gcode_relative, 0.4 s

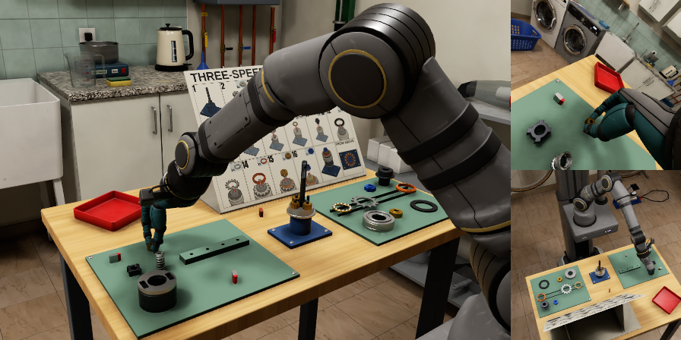R 565 199 14, 0 15 -99, 100 0 0, 3, tips 13 29 104, 13 52 105, 6 36 55. Base. Camera -116 465 422, 77 -54 -36, -56 -83 3

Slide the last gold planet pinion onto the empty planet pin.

G91 G1 X-27.0 Y-34.8 Z35.1 A0.0 B0.0 C0.0 S0.0
M100 (middle) 0.0 0.6 -1.2
